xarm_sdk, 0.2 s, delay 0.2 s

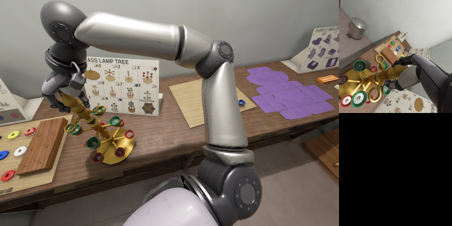R 425 83 307, 0 -1 -100, 30 95 -1, 36, tips 12 15 104, 20 64 105, 5 64 105, -8 34 55. Base. Head -31 54. Camera 114 -39 557, 51 -30 -81, -51 -86 0
arm.set_servo_cartesian([425.3, 83.1, 307.4, -179.5, 0.1, 162.2])
arm.set_gripper_position(384)
arm.move_thumb(12.2, 14.6, 104.5)
arm.move_index(20.1, 63.7, 105.3)
arm.move_middle(5.0, 63.6, 105.3)
arm.move_ring(-8.5, 33.7, 55.2)
base.move(0.0, 0.0, 0.0)
head.move(-30.8, 53.9)

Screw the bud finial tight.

arm.set_servo_cartesian([426.3, 84.4, 307.5, -180.0, 0.1, 209.4])
arm.set_gripper_position(263)
arm.move_thumb(12.2, 20.9, 104.5)
arm.move_index(20.1, 58.3, 105.4)
arm.move_middle(5.5, 59.2, 105.4)
arm.move_ring(-8.5, 33.3, 54.7)
base.move(-0.1, -0.2, 0.0)
